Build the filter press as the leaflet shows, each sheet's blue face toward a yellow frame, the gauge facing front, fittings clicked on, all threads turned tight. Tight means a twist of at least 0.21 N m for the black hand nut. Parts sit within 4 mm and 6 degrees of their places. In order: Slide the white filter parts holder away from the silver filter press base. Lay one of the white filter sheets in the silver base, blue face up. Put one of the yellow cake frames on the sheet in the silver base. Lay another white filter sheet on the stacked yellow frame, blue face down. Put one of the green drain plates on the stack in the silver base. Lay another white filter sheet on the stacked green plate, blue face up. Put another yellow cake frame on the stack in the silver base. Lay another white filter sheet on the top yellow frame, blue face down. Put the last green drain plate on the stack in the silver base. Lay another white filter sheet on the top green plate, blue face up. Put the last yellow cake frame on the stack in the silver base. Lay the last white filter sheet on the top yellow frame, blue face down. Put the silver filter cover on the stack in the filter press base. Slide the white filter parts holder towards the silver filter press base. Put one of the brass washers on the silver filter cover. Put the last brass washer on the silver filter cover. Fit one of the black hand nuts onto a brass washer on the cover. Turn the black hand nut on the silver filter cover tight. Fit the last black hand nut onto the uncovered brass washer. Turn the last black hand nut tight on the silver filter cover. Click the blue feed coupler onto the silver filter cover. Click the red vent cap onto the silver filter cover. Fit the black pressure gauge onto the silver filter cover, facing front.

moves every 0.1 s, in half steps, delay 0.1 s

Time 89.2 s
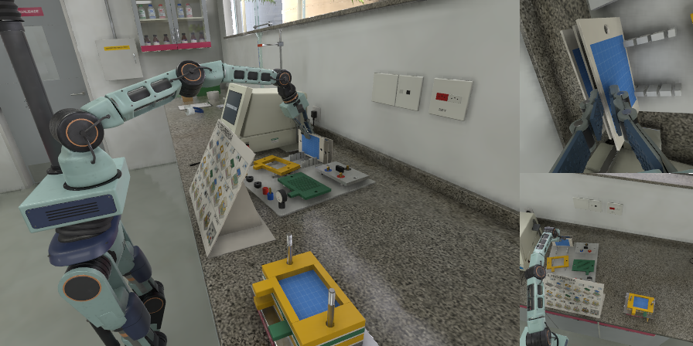C524 R551588550544587523423549460011e443520495

hold
hold
hold
hold
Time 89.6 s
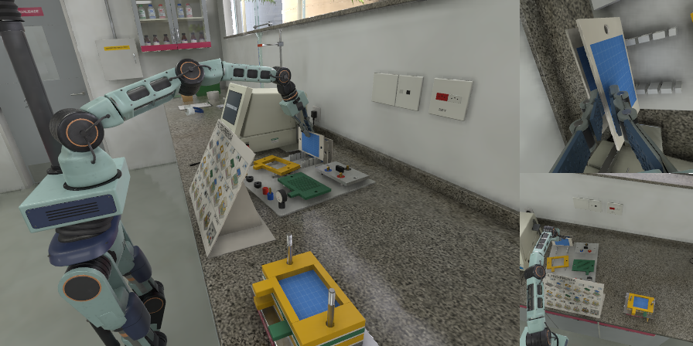C524 R551586550544587523423550460011e442519495

hold
hold
R509496505
R507490505
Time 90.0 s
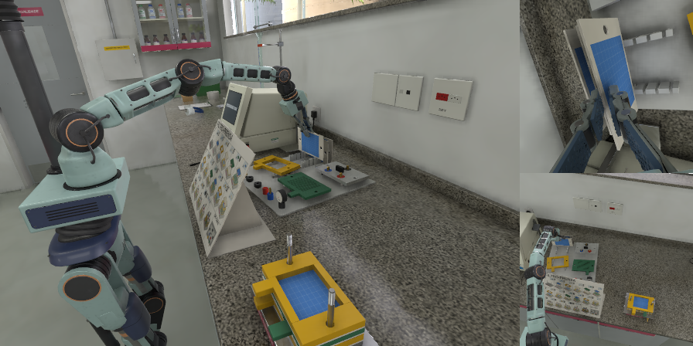C524 R550586550543587522422549460010e442519495

R504480503
R494472499
R481470493
R466472487e445422514
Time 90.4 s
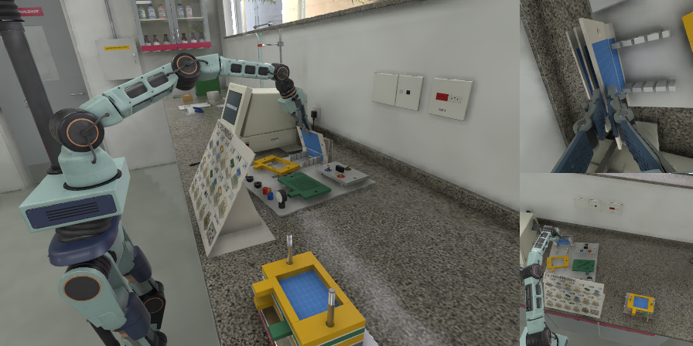C524 R548583549543587522423549460005e440515495

R457466476505500495500e440414507
R450462452506494499500
R448456426508490503500
R451454406509488505500
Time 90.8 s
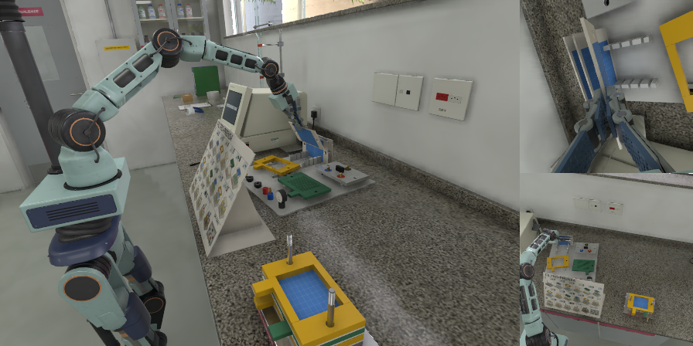C524 R539576541545585527425552460003e429496495

R459458395509488505500
R470466388509490505500
R480472386507492505500
R487476381508492501500
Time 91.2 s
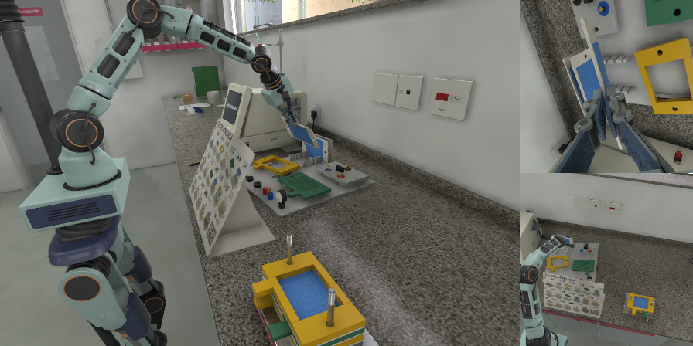C524 R530566514540584537427554458003e424473472

R489478379506494499500
R492478378506496499500
R491480381507496497500
R491482381507498495500e490480446
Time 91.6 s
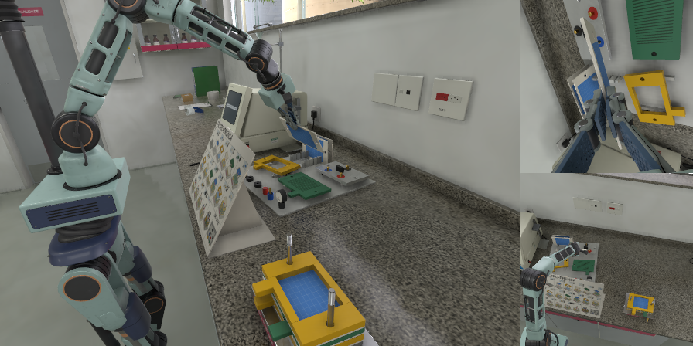C524 R528562490540581542429557458003e422467459

R491482379505498495500
R491482381505498493500
R489484379505500493500
R490482377507502491500
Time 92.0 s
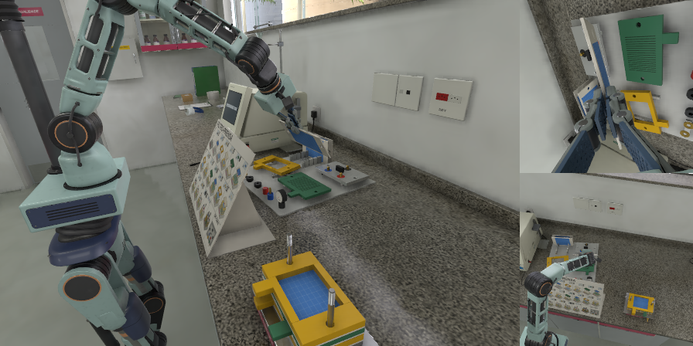C524 R526558464544577547433563460003e420463447

R489486381508502489500
R489488379506504489500
R489490379506506489500
R489492379506506487500
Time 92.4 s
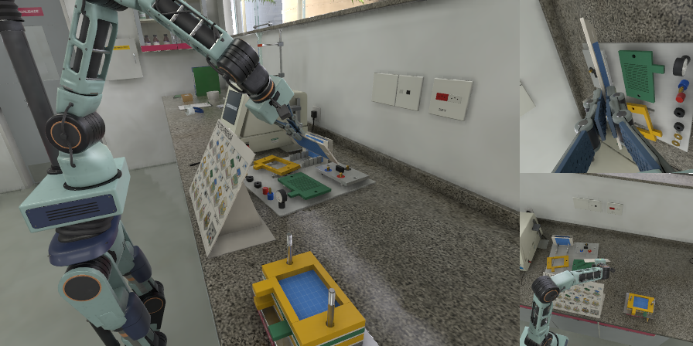C524 R524555437551570549437570465003e419462436

R489496381506508485500
R487498379506510485500
R485500379508510485500e519518454
R481502378509512483500
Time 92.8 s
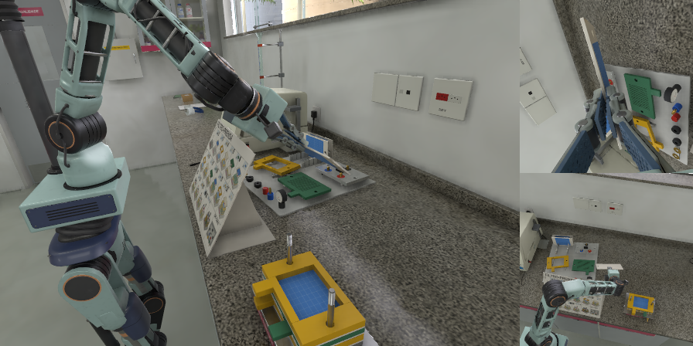C524 R520554407563560549445579474003e422465423

R479506380507512481500
R473508381507514481500
R469510382509514481500
R466514384509514479500
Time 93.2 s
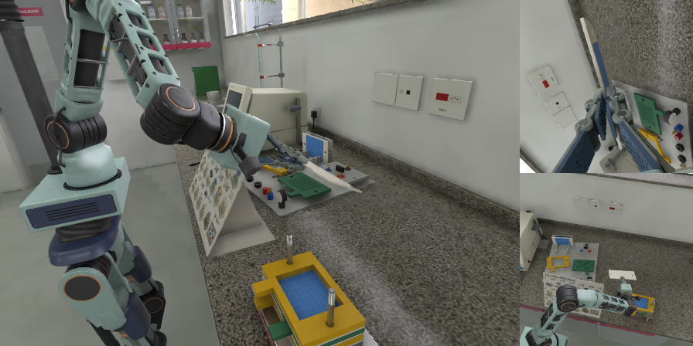C524 R515556383574549546453587482003e425470413

R464520386507514477500
R461530391508514475500
R461540395508516473500
R463558406506516471500
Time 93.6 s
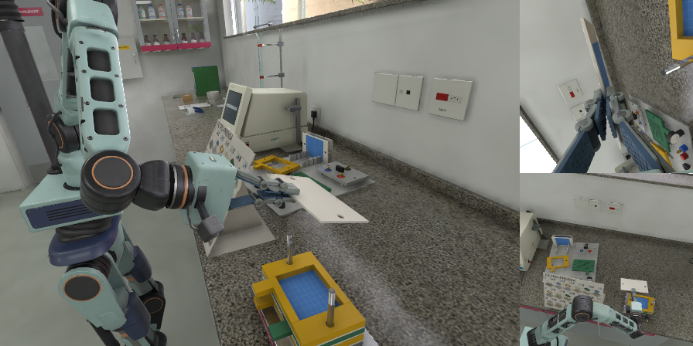C524 R507561359585532541468594492003e426479395

R465574418504514470500
R474572444502512474500e504584432
R483558465501510482500
R492532485499506492500
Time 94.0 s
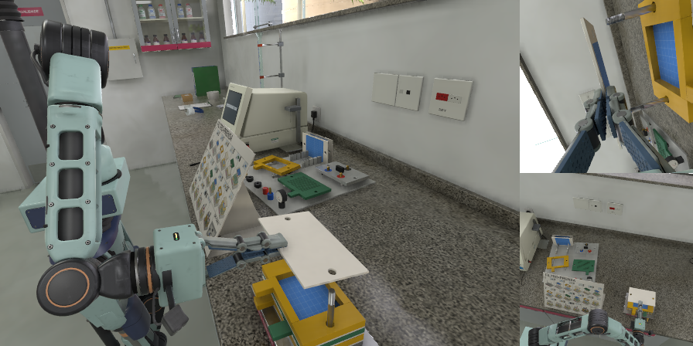C524 R500577342594511532489599497003e427501374

R499510496500502498500
R500500500
hold
hold
hold
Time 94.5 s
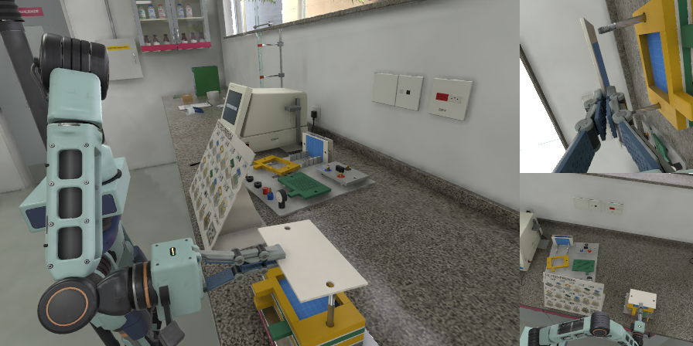C524 R500579342594511531490599497003e427502373

hold
R498500500
hold
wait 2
R504512499
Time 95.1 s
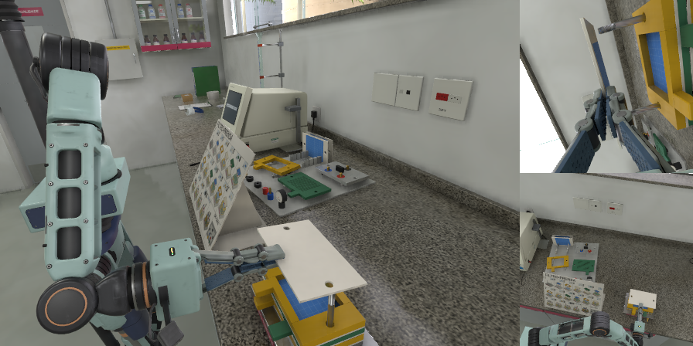C524 R500579342594511531490599497003e427502373

R506524499500498498500
R504528499
R502532498500500500500
R500548500497502504500
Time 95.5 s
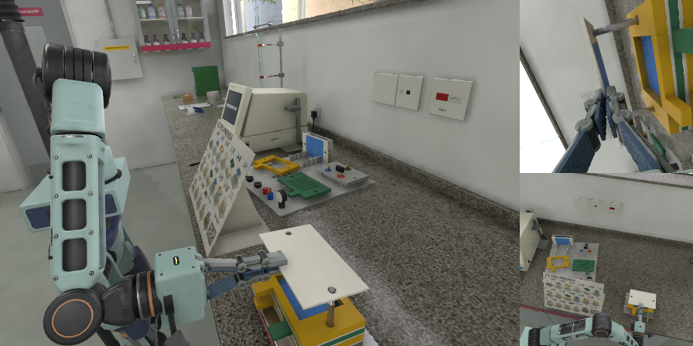C524 R501583341594509532491600497003e427507372

R498562500
R500556500
R500540498
R498520500
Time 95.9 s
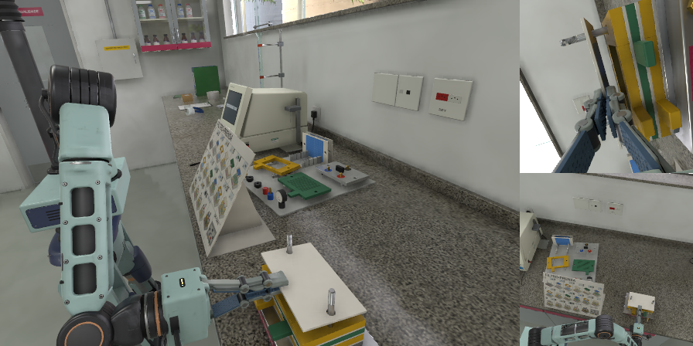C524 R501595341594511532490599497003e429516368

R498506500500500502500
hold
hold
R498502500500500502510
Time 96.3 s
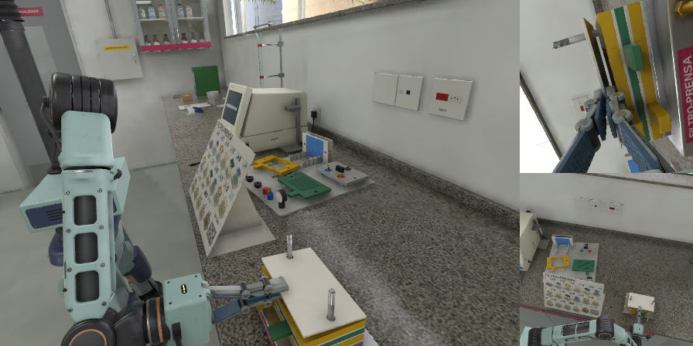C524 R501596341594511532489599496003e429516368

R494498497500500502507
R479496493
R463492491500498502500
R461476502501490510500e497470510
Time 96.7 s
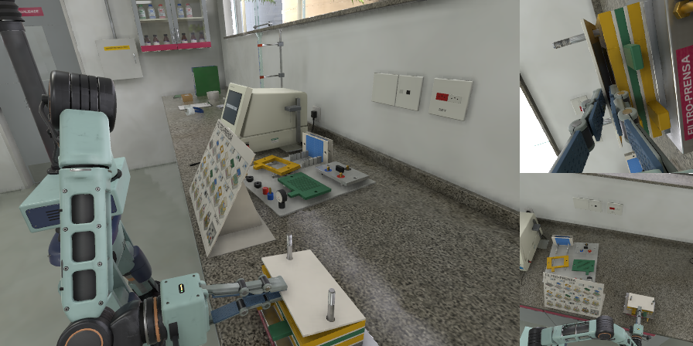C524 R499596341594512532489599496013e428515368

R468462526501480522500
R481446560499466534500
R493438588500458542500
R510444609502460543500
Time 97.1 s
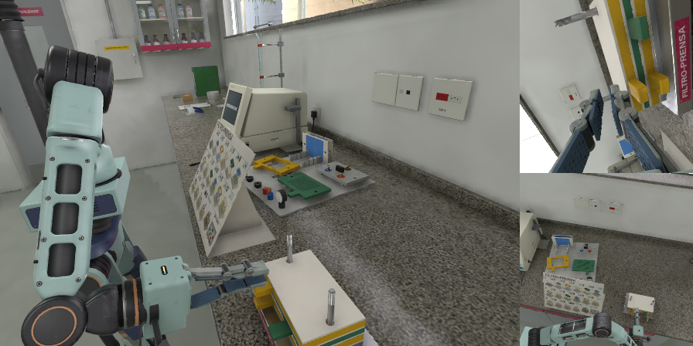C524 R492588346586526545475597494013e429505373

R527460617502464539500
R542472617503468535500e539462582
R552478615501472533540e541474581
R562484614499476532540
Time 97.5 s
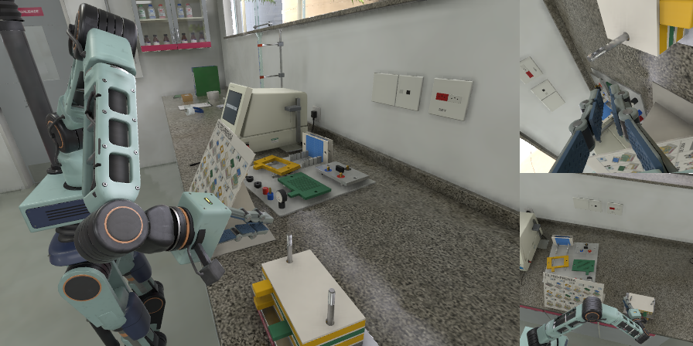C524 R497578370560546565450585485013e435492391

R567490609495478532540
R568498601494482529540
R574504602492484529540
R570512603488488529540
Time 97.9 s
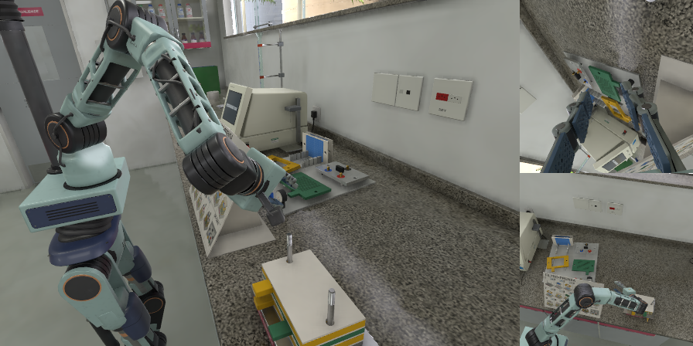C524 R511576394536560571435571473051e443489407

R563516606484492524540e535516576
R551522610483498520539
R542526617481500517500
R533526618480502515500
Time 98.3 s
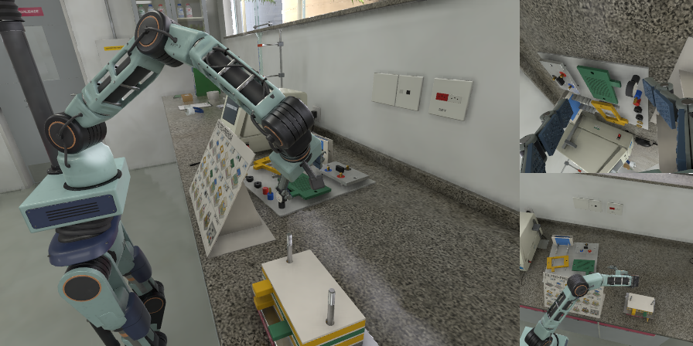C524 R525580418518573566424553462108e451493423

R527528617478504513500
R519532618476506513500
R515534619474506510500e495502604
R513538619470508510500
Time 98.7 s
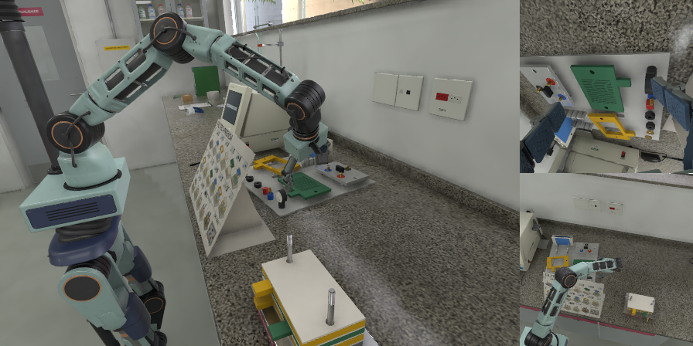C524 R531586444511585552418537456119e451492443

R512544615464508511500
R511552607458508512500
R510560600452508511500
R505558574454506510500
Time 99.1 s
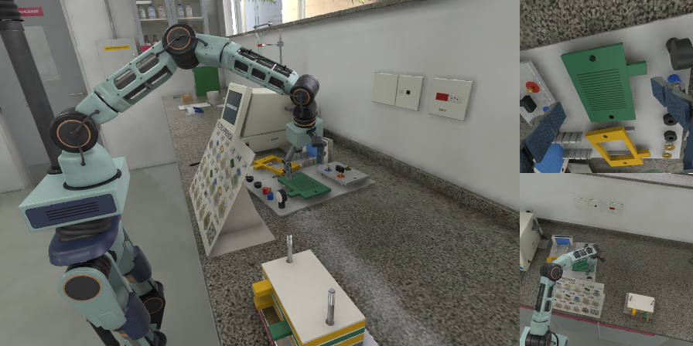C524 R534596470505596527413518454119e450498467

R501548547463504507500
R501528520477502503500
hold
hold
